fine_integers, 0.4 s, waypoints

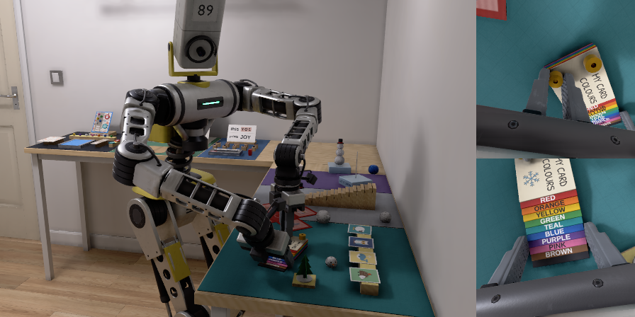R 491 -188 16, -13 65 -75, 98 19 0, 70. L 446 -70 38, 0 1 -100, 86 -50 0, 17. Base. Camera 1053 -1014 512, -62 75 -24, 77 63 0
49124,-18769,1630,-16031,-19322,-6083,6973,44627,-7034,3813,-27205,-15633,-94,1693,0,0,0

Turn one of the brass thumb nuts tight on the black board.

49116,-18737,1633,-16060,-19317,-6086,6182,44642,-7069,3813,-31364,-964,-66,866,-21,0,-2
